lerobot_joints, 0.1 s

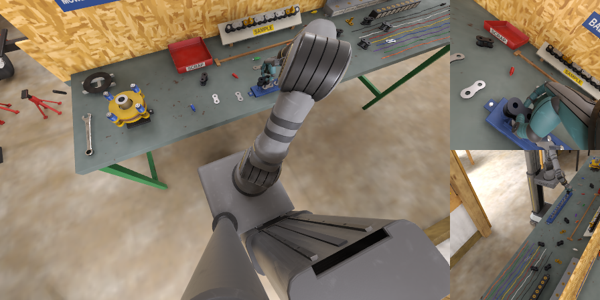R joints 44 18 0 103 35 50 -59, 423 -229 69, -15 20 -97, 99 -2 -16, 9, tips 15 23 91, 15 53 92, 6 38 53. Torso joints 513. Base. Camera -9 137 579, 34 -14 -93, -37 -93 0
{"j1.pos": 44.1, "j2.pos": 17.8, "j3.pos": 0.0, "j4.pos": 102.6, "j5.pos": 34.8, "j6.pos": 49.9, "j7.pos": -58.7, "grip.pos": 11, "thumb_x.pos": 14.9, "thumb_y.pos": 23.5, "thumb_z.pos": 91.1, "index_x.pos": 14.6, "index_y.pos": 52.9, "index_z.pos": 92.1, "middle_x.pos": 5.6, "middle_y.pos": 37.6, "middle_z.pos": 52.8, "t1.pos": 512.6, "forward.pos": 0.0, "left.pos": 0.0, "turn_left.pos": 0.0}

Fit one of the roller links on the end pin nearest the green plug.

{"j1.pos": 44.4, "j2.pos": 18.9, "j3.pos": 0.3, "j4.pos": 103.6, "j5.pos": 35.7, "j6.pos": 48.1, "j7.pos": -60.3, "grip.pos": 0, "thumb_x.pos": 15.9, "thumb_y.pos": 32.1, "thumb_z.pos": 86.5, "index_x.pos": 15.9, "index_y.pos": 45.5, "index_z.pos": 89.3, "middle_x.pos": 5.6, "middle_y.pos": 37.6, "middle_z.pos": 52.7, "t1.pos": 512.6, "forward.pos": 0.0, "left.pos": 0.0, "turn_left.pos": 0.0}
